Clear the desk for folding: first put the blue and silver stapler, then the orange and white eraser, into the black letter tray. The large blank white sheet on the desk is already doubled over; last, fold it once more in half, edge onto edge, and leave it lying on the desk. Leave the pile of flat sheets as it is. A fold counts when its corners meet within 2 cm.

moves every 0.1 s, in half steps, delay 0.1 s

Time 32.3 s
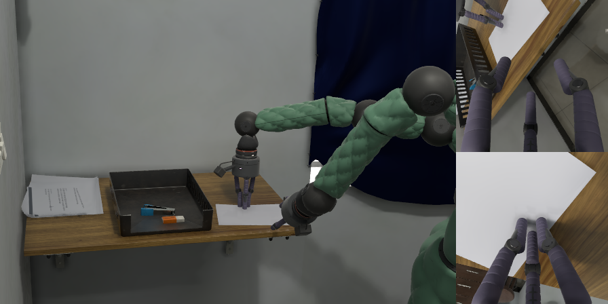C517 R519679696501600491410504543014e605603686 L544665637478558579591541496061e604560563

R530502495497536500500
R534500494490542502500
R535500493483544503500
R535498493477544503500
R535498493476544504500
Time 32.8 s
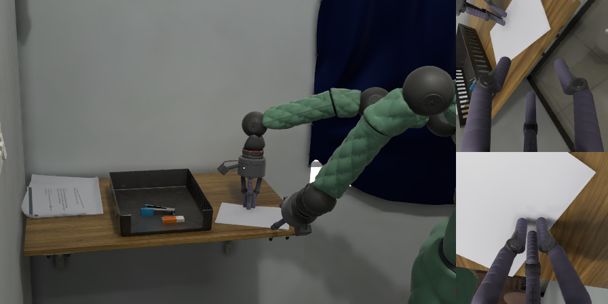C517 R523679695497599488421505562014e609595690 L544665637478557579591541496061e604560563

R537498491475542506500
R537498491475542509500
R538498490475542509500
R537498488475542512500
R535498487476542513500
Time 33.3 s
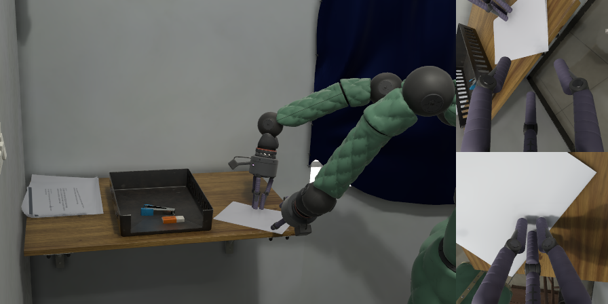C517 R530678693487596474442514580014e618586696 L544665637478558579591541496061e604560563

R535498484478542514500
R535498484479542516500
R537498483478542517500
R535496481479540519500
R537496480480540520500
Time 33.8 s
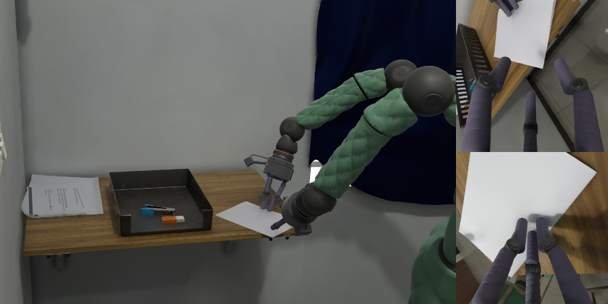C517 R536678690469589466464522591014e628577701 L544665637478558579591541496061e604560563

R535496478483542520500
R534496477483542520500
R532496478485542521500
R532496478486542523500
R532496478489540523500
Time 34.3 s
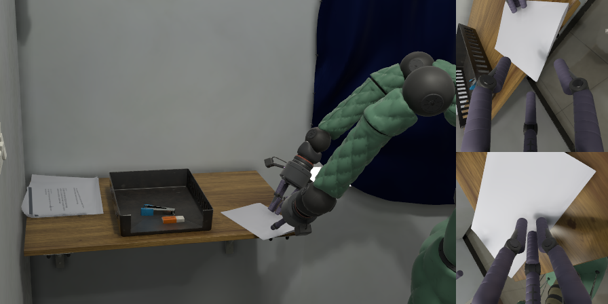C517 R542678686447578467487531594015e640572701 L544665637478558579591541496061e604560563

R531496480490538521500
R527498481493530516500
R521500484494524511500
R514502489496514507500
hold
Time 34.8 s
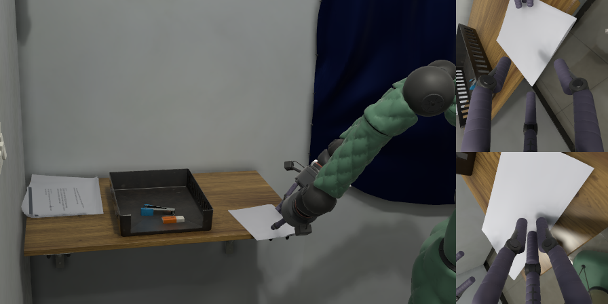C517 R547677682431569477505536593015e654577693 L544665637478558579591541496061e604560563

hold
hold
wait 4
R500498497
hold
hold
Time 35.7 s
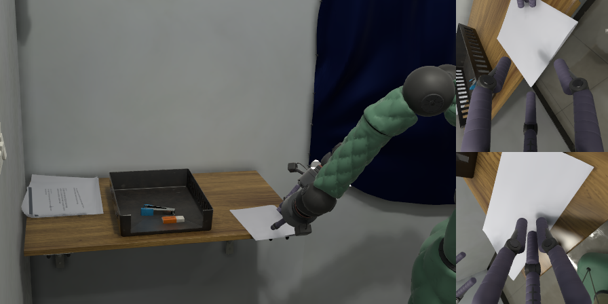C517 R548678681429567478507537593015e656579691 L544665637478558579591541496061e604560563

hold
hold
R501500501 L503518511500498500500
L503542520500494500500
R501502501 L505572532500492500500
R503504500 L502588541500490500500
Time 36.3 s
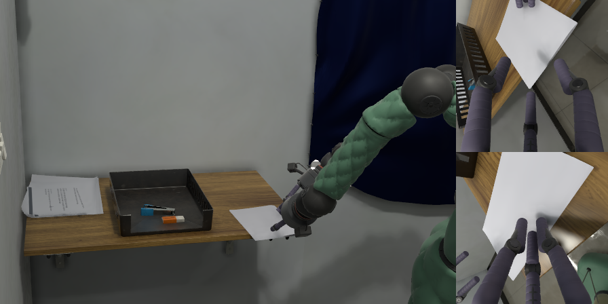C517 R547678681429567478507537593014e656579691 L544668639476557578591540498061e602564565

L501586548500490500500
L498568554
L492534554499494501500
L488498552
L489464540
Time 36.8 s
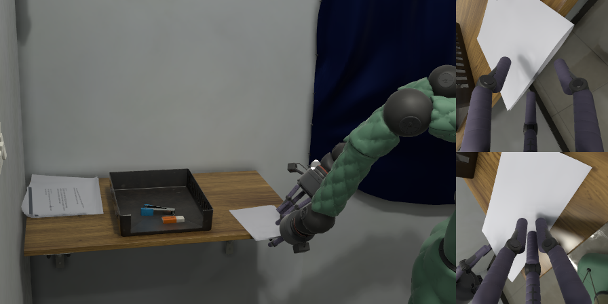C517 R547678681429567479507537593014e656579690 L543682649473558577591540502061e597574572

L492442528
L493428524
L495428526
L489428531
L489432537
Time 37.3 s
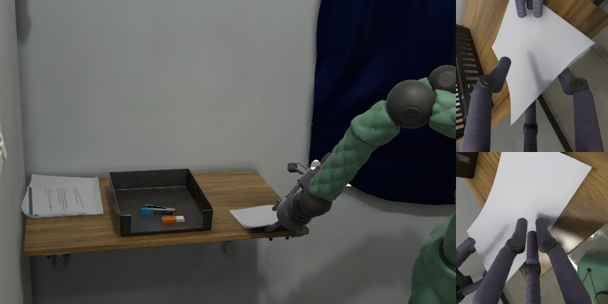C517 R547678681429567479507537593014e656579690 L541672655472558576591541503061e599568573

L485438544
L485444550
L482450555
L479458561
L478470565
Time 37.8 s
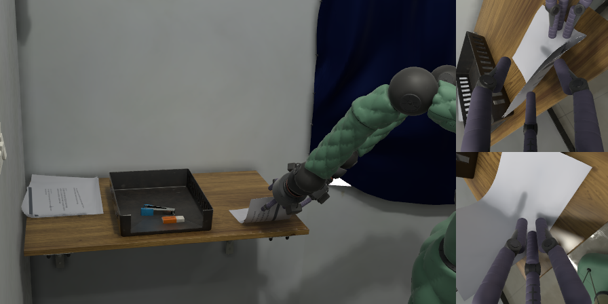C517 R547678681429567478507537593014e656579690 L538661663472558577591541503061e600562576

L477482570
L477496570501500501500
L478508568
L481518560
L485522550
